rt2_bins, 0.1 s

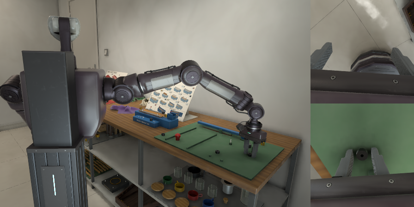R 42 -826 783, 0 0 -100, 90 44 0, 33. L 554 185 648, 0 0 -100, 0 -100 0, 110. Base. Camera -832 -309 1237, 97 -7 -23, -6 -100 2

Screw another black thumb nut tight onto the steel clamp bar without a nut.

0 127 128 129 128 128 128 255 128 128 128 128 128 128 0 128 128 128
